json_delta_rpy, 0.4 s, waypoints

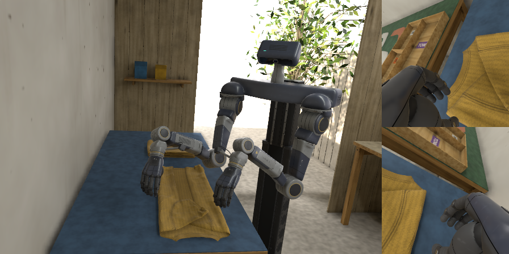R 598 -212 917, -1 -1 -100, 85 53 -1, 39, tips 15 20 124, 21 74 125, 4 74 125, -12 74 122, -28 76 109. L 467 28 917, -1 0 -100, -100 -9 1, 38, tips 15 -20 124, 21 -73 125, 4 -74 125, -12 -74 121, -27 -76 109. Base. Camera 1419 608 1494, -76 -61 -25, -64 77 7

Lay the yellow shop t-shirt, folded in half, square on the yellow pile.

{"right": {"position": {"x": -0.1, "y": 0.4, "z": 0.1}, "thumb": {"thumb_x": 0.1, "thumb_y": -0.2, "thumb_z": 0.0}, "index": {"index_x": 0.0, "index_y": -0.1, "index_z": 0.0}, "middle": {"middle_x": 0.0, "middle_y": 0.1, "middle_z": 0.0}, "ring": {"ring_x": 0.4, "ring_y": 0.4, "ring_z": -0.1}, "little": {"little_x": 0.1, "little_y": 0.1, "little_z": 0.0}}, "left": {"position": {"x": 0.7, "y": -23.6, "z": 0.5}, "rotation": {"roll": 0.2, "pitch": -0.3, "yaw": -2.8}, "thumb": {"thumb_x": -0.1, "thumb_y": 0.9, "thumb_z": 0.0}, "index": {"index_x": 0.0, "index_y": -0.8, "index_z": -0.2}, "ring": {"ring_x": -0.1, "ring_y": 0.5, "ring_z": 0.1}, "little": {"little_x": 0.4, "little_y": 0.4, "little_z": -0.1}}, "base": {"forward": 0.0, "left": 0.0, "turn_left": 2.8}}
